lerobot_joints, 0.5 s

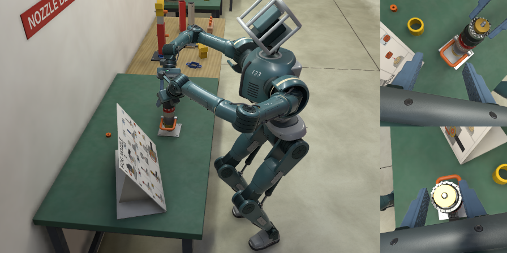R joints 101 56 -91 110 -71 58 -17, 477 -126 221, 24 58 -78, 93 -37 0, 46. L joints 103 32 -89 90 -66 59 -20, 519 4 261, 16 -63 -76, -97 -25 1, 62. Torso joints 342. Base. Camera 804 1318 1114, -23 -77 -59, -96 30 -1
{"right_j1.pos": 100.6, "right_j2.pos": 56.4, "right_j3.pos": -90.9, "right_j4.pos": 109.7, "right_j5.pos": -71.1, "right_j6.pos": 57.7, "right_j7.pos": -17.4, "right_grip.pos": 42, "left_j1.pos": 102.8, "left_j2.pos": 32.3, "left_j3.pos": -89.4, "left_j4.pos": 90.3, "left_j5.pos": -66.1, "left_j6.pos": 59.1, "left_j7.pos": -19.7, "left_grip.pos": 56, "t1.pos": 341.7, "forward.pos": 0.0, "left.pos": 0.0, "turn_left.pos": 0.0}

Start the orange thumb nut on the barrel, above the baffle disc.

{"right_j1.pos": 105.0, "right_j2.pos": 62.0, "right_j3.pos": -90.5, "right_j4.pos": 109.8, "right_j5.pos": -71.2, "right_j6.pos": 65.6, "right_j7.pos": -13.5, "right_grip.pos": 42, "left_j1.pos": 102.8, "left_j2.pos": 32.3, "left_j3.pos": -89.4, "left_j4.pos": 90.2, "left_j5.pos": -66.1, "left_j6.pos": 59.1, "left_j7.pos": -19.8, "left_grip.pos": 56, "t1.pos": 341.9, "forward.pos": 0.1, "left.pos": 0.0, "turn_left.pos": 0.0}
